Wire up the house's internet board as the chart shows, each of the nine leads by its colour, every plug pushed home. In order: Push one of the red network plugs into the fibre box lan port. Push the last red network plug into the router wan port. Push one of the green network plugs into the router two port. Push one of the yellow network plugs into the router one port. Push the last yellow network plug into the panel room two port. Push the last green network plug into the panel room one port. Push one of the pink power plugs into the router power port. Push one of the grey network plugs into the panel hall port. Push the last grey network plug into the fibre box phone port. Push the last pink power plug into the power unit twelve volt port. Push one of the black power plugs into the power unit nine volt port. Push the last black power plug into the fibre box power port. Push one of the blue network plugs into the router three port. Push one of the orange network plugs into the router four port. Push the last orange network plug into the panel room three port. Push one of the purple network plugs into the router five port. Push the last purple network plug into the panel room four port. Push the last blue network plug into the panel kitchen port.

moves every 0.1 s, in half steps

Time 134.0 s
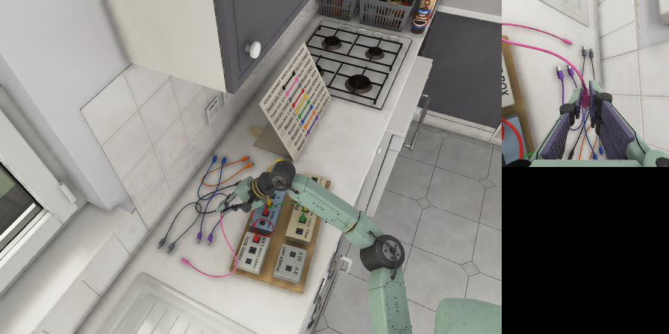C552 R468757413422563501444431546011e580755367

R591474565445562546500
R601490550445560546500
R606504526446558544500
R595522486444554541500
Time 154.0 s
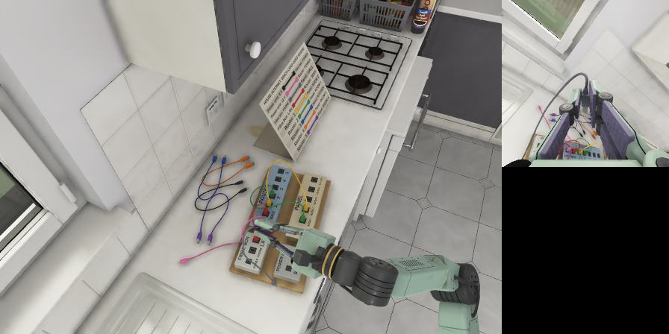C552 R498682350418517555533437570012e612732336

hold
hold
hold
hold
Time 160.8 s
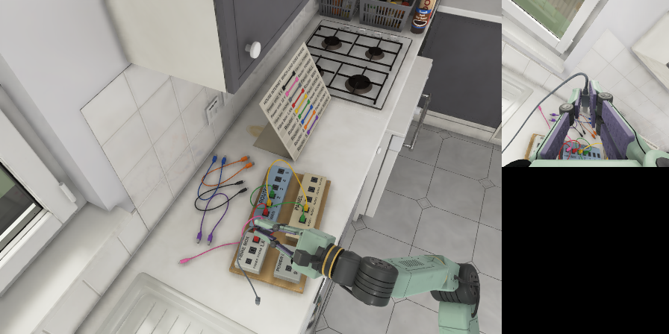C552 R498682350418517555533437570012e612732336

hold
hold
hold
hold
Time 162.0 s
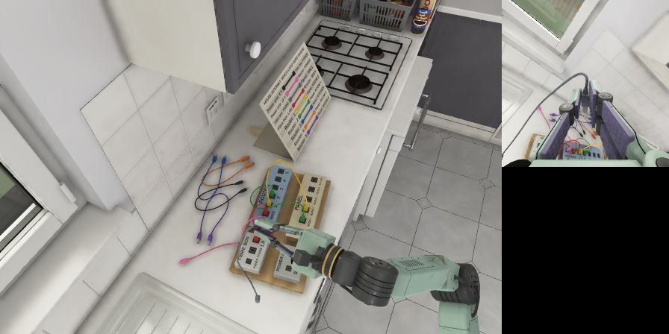C552 R498682350418517555533437570012e612732336

hold
hold
hold
hold
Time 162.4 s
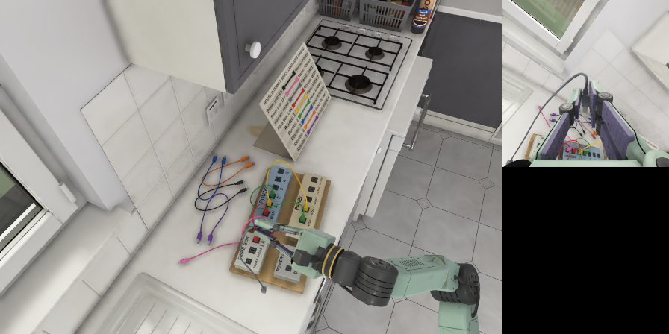C552 R498682350418517555533437570012e612732336

hold
hold
hold
R500518500508502503500
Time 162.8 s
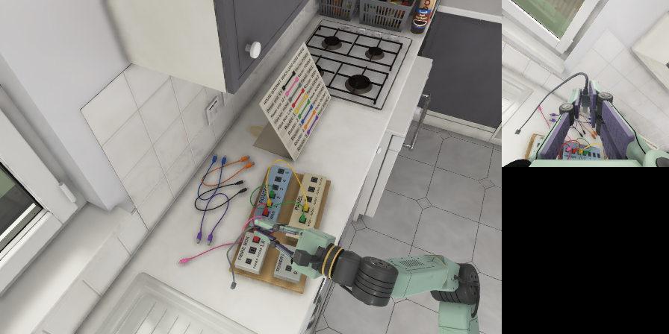C552 R498682349418517555534437570012e612732336

R503540499515504506500
R504564501524502509500
R508582503531498509500
R514596509537490503500
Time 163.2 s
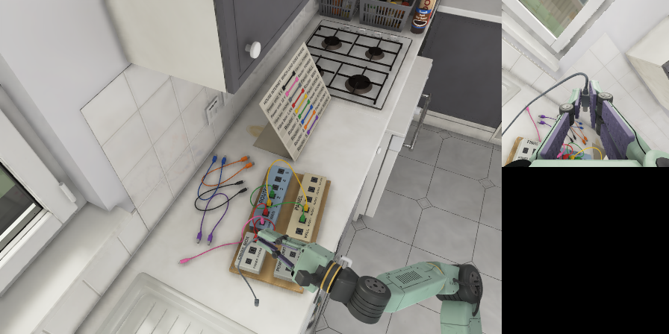C552 R499697350418501557538426556012e619743340

R519600518539484497500
R527596538538478490500
R533586555531476484500e600570483
R542576566525476479500e605526468
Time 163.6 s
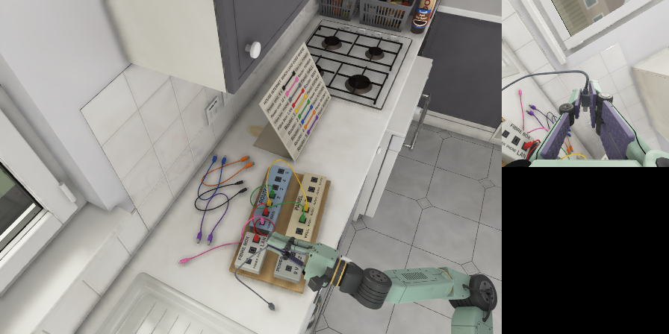C552 R506716358410495543524411540012e636763341

R548568571518480479500e602490459
R555564576509486480500
R556558578501492481500
R555556582490494488500
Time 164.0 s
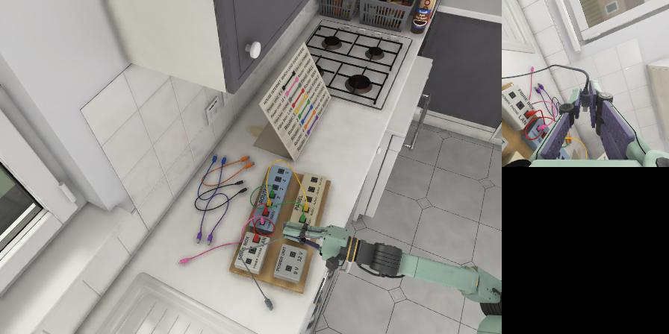C552 R517729374406505534508407537012e654759332

R551556583481496495500
R542568577467492503500
R533578566455488507500
R527586559442490513500
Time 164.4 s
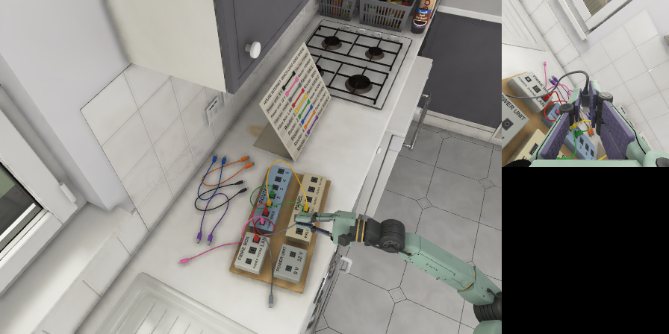C552 R526744389404511526508421561012e656773332

R524588558430496517500
R518594556419506517500
R512592547417514512500
R509586533423520506500
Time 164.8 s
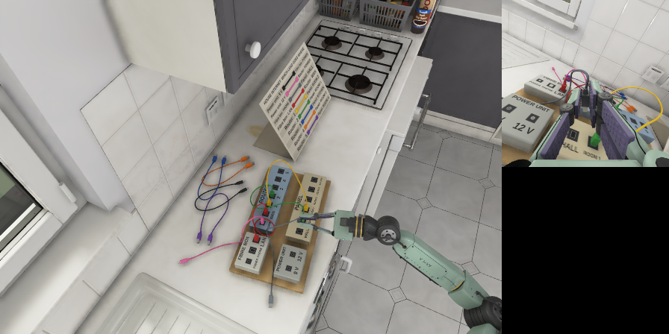C552 R529764400404513524519469593012e654786332

R507578522434522501500
R504562512452520497500
R502540505467516496500
R501520503482510496500
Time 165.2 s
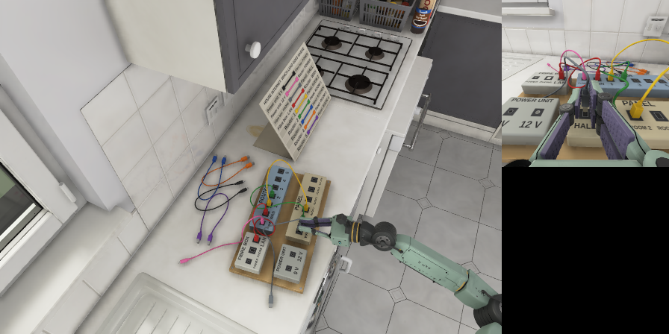C552 R530775402408523531531500595012e658779330

hold
R500500500500500500500
hold
hold
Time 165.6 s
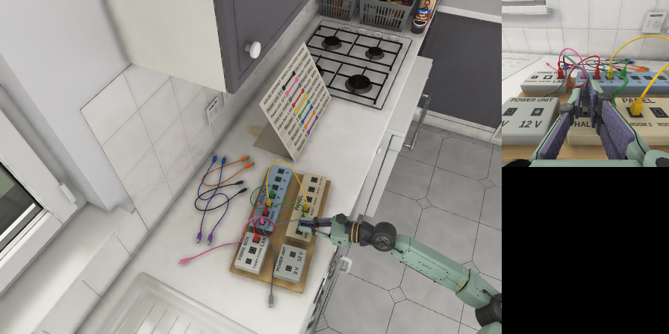C552 R530775403408523531532500595012e658777330

R500500500
hold
hold
R497500501
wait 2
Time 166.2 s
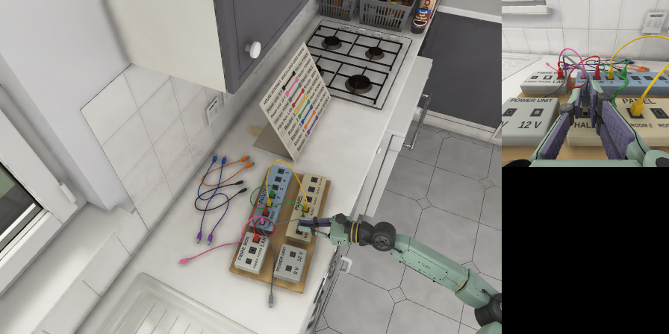C552 R530775403408523531532500595012e658777331

hold
R503502499
R503506499
R502510501
R500514500
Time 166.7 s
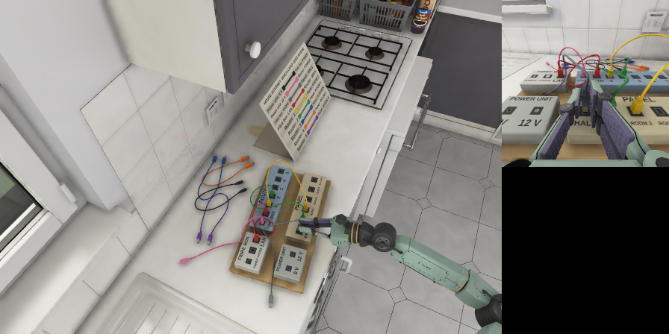C552 R530776403408523531532500595012e658778330

R498518499501500498500
R498522499500500496500
R500526500498500493500
R497534501497498490500
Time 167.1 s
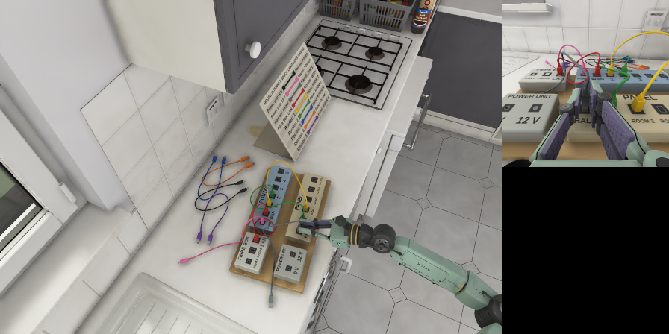C552 R530778403408523532532499595012e658779330

R497536501
hold
R496522500
hold
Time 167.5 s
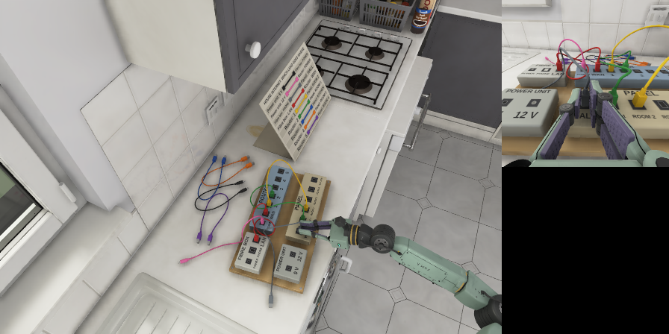C552 R530781403408525531532499595012e658779330

hold
R498508499499500497500
R500502500500500500514
hold
hold
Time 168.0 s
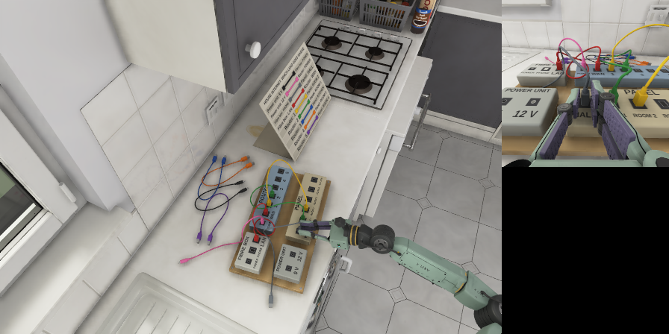C552 R530781403408525531532499595020e658779330

R502498501
R505498498
R524492492497500497500
R542484484492502493500
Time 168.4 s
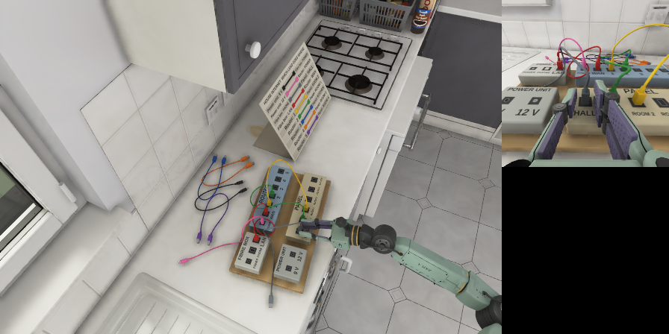C552 R532780402408526531532500595026e660778329

R542478473482506485500
R526478463471510474500
R490482452456518463500e479350499
R455486443446526455500e429334512
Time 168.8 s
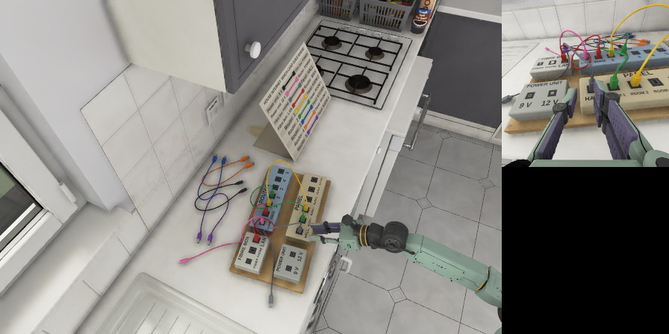C552 R537776395417547530540513591026e663756326

R429492438442532449500e387352524
R421494437443538447500e358404537
R419496432442544449500e342458546
R416498427444546450500e323492548
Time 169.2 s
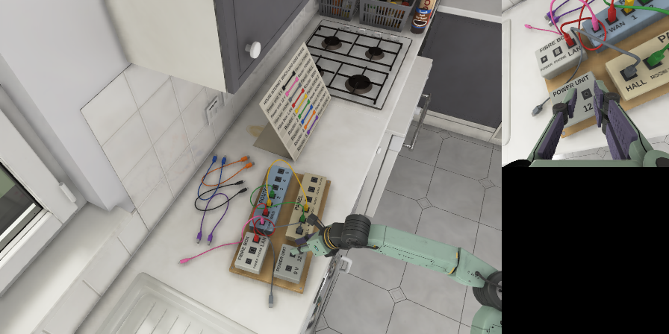C552 R521774381448583519569528567026e635735334

R414504421445550448500e307514538
R417512418447552448500e302514517
R426522424450552450500e314510491
R434530431453548453500e328516475
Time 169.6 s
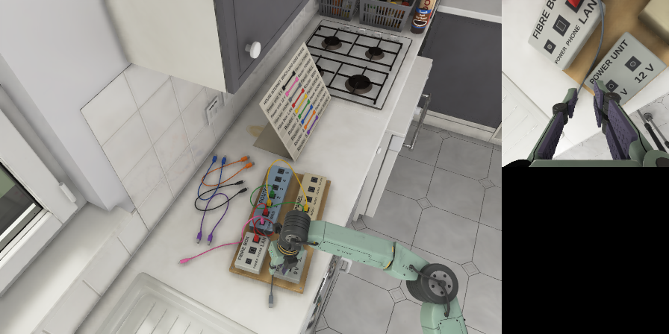C552 R505776365485599494595516526026e596737338

R455534454463534463500e369520473
R478534479475520476500
R495522496487510489500
hold
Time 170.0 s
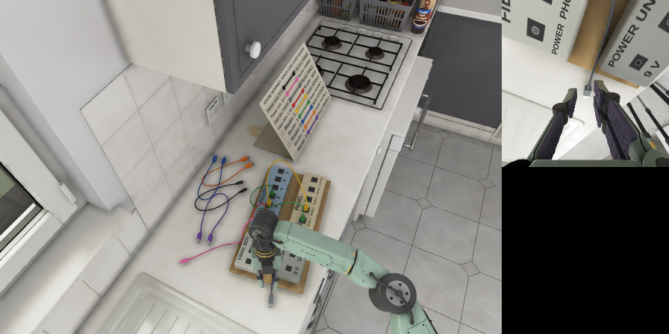C552 R498783359502597475600500507026e576741334

hold
hold
R502508490515508501500
R505520481528514500500
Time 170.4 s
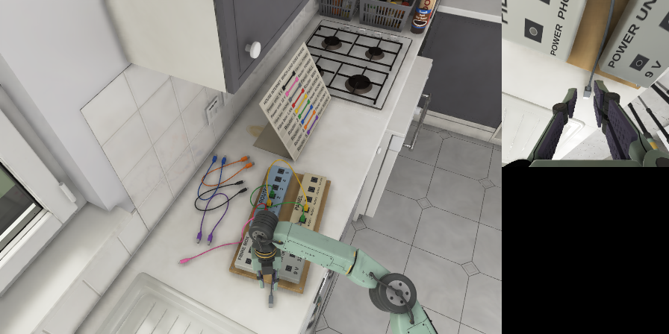C552 R498783358501598478600500505026e578740334

R510532474534518500500
R510540474530518500500e549484507
R506540483519512501500e530510511
R502530494e513520511
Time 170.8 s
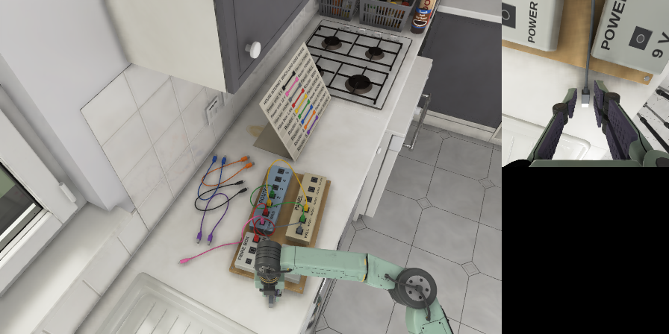C552 R500791353500600499600500493026e588737336

R500516500
hold
hold
R500500500500500500474
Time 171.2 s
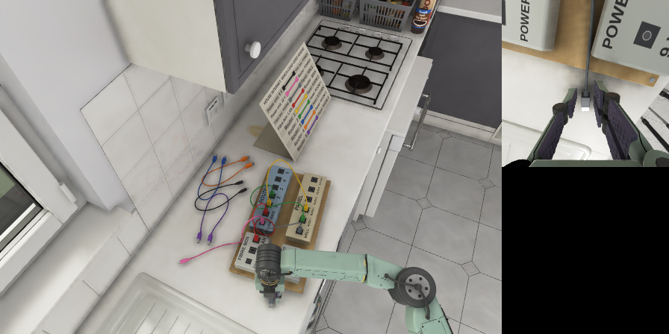C552 R500793353500600499600500493026e588739337

hold
hold
hold
hold
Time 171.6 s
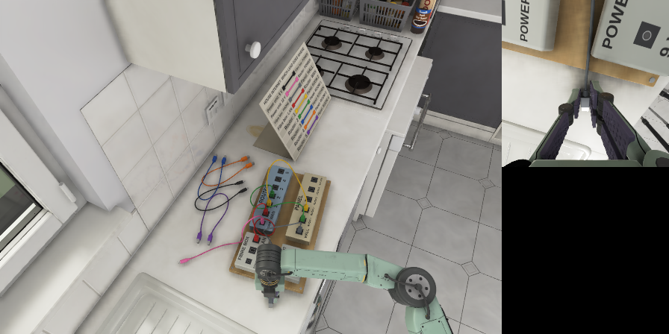C552 R500793353500600499600500493014e588739337

hold
hold
hold
hold
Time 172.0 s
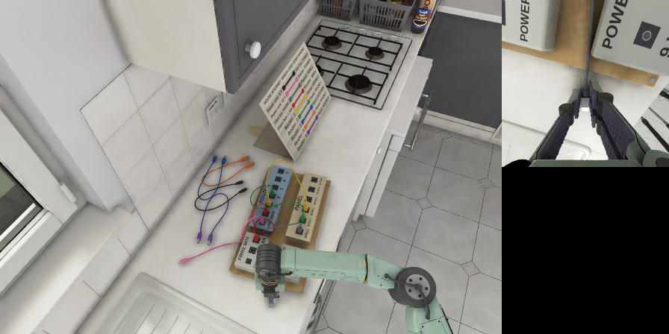C552 R500793353500600499600500493013e588739337

hold
R497476503506500500500
R493450512518502498500
R481428534538506495500e470466476
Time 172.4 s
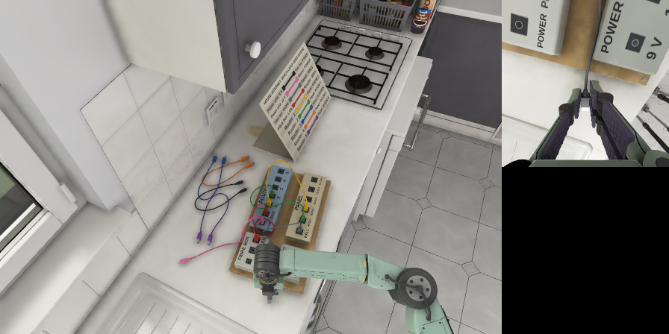C552 R499786355501600508600499492013e588735335

R469424555558508494500e454476475
R459430570573510493500e443478469
R457438578580512491500e438484466
R458454578583512490500e434498470
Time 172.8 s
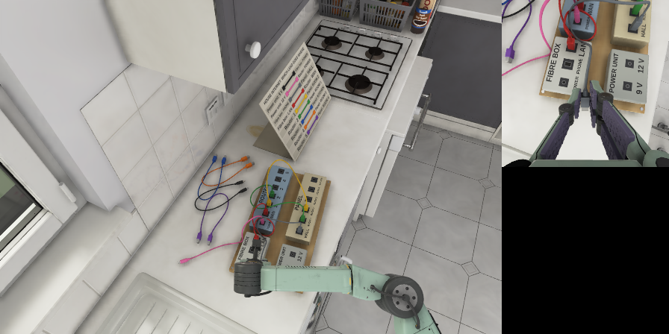C552 R491772370510583555599499484013e576731329

R463472578583514488500
R470496570578514486500
R477510558574514485500
R488524534556514487500
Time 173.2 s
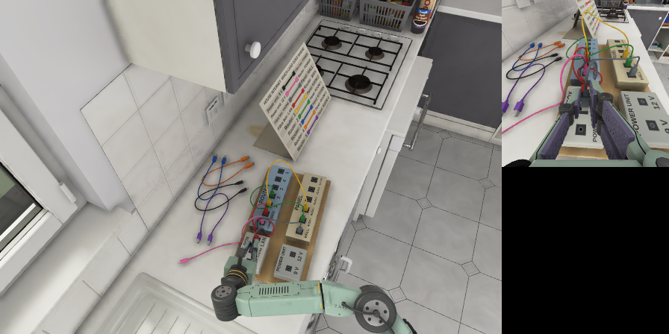C552 R486772383525542587596500473013e562735323

R493528514538512490500
R498520506519506494500
hold
hold
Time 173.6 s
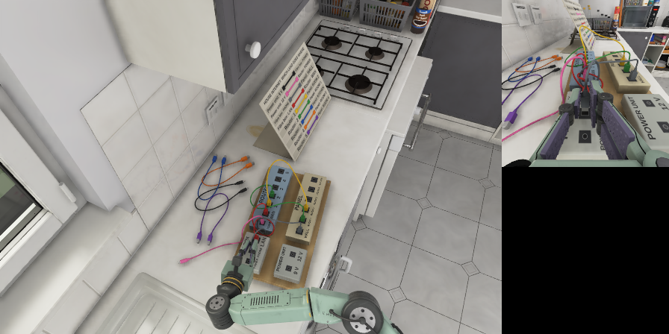C552 R485775385530530590595500469013e555740321

R500500500
hold
R498504499
R499508497501502498500
R498512499
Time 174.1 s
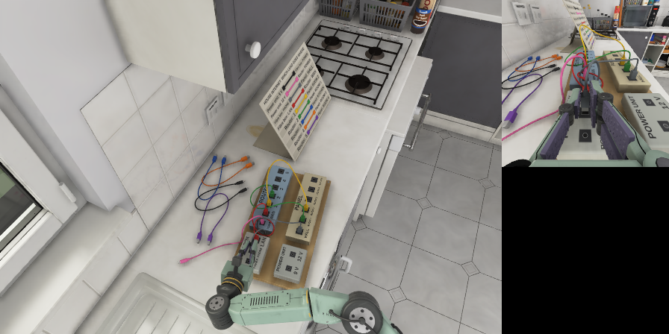C552 R485776384531530590595499468013e555741321

R500516500
R500520500497500501500
R500522500
R499526502493500502500
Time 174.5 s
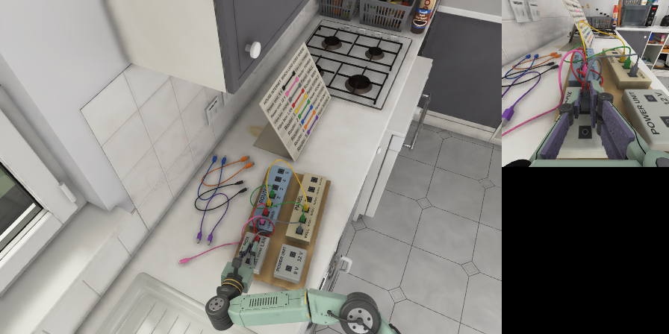C552 R485779384531531590595499468013e554742321

R499528502493498502500
R499526502493498502500
hold
hold
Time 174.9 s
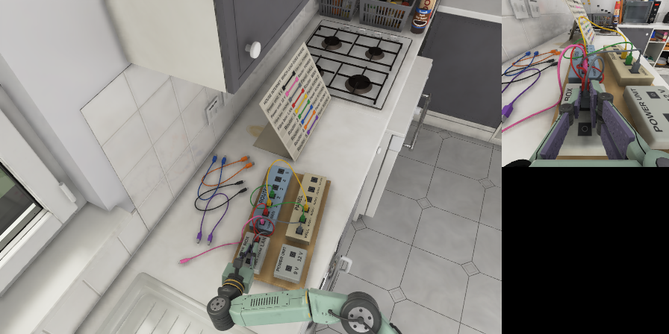C552 R485781385530532590595500468013e555743322

R498510499498500499500
R500504500500500500513
R500502500
hold
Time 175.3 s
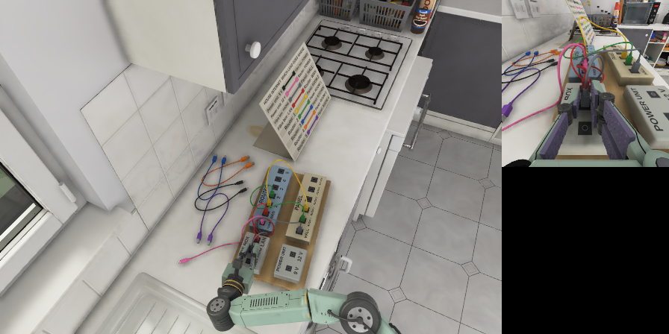C552 R485781384530532590595499468019e555743322

hold
R499498497
R493492478
R486484457
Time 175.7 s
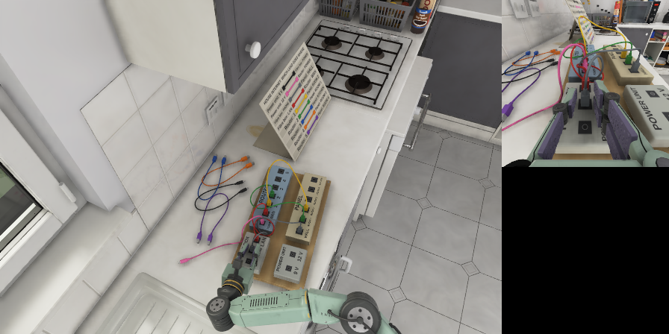C552 R485780383530532590595500468026e555742321

R479476437
R474474426
R476478432
R483484449
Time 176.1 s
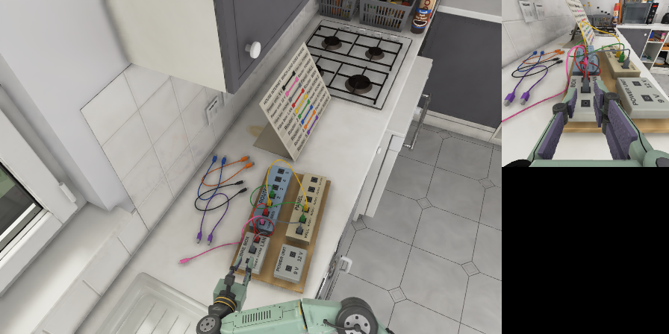C552 R480775369530532590595500468026e550740316

R493490474
R497496490
hold
hold
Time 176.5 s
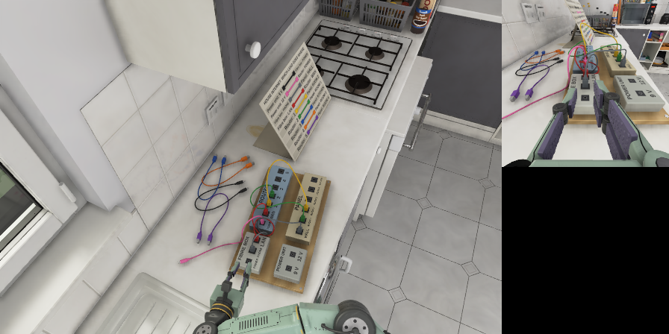C552 R479774365530532590595500468026e549739315

R497504514489504513500
R493508525474508529500
R496510533459516542500
R502508530452522550500
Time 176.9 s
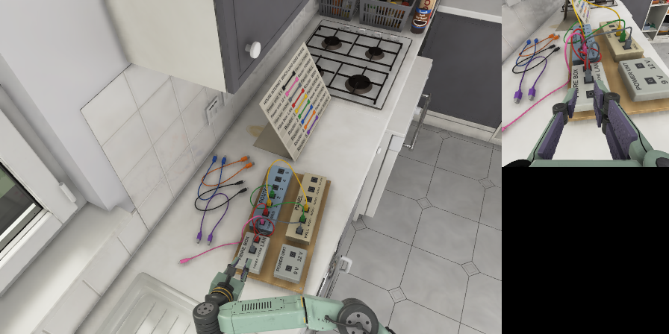C552 R478776370527557578590513459026e551740317

R506506524456524544500
R510502514467518531500
R506502507484510515500
hold
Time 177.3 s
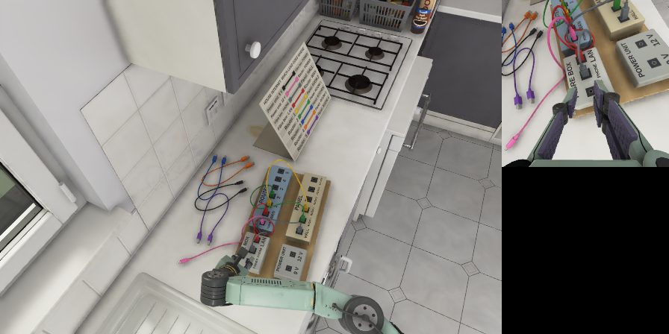C552 R479776373522575562581521445026e554741320

hold
R500500500500500500500
B501500500
B507501500
